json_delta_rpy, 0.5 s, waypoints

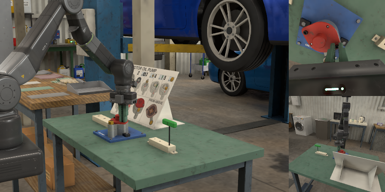R 598 126 884, -1 0 -100, 54 -84 -1, 9. Base. Camera -172 -1338 1298, 51 84 -19, 86 -52 -1

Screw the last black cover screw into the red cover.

{"arm": {"position": {"x": 0.1, "y": -0.2, "z": -0.6}, "rotation": {"roll": 0.0, "pitch": 0.0, "yaw": 4.8}, "grip": 0.21}, "base": {"forward": 0.0, "left": 0.1, "turn_left": 0.0}}
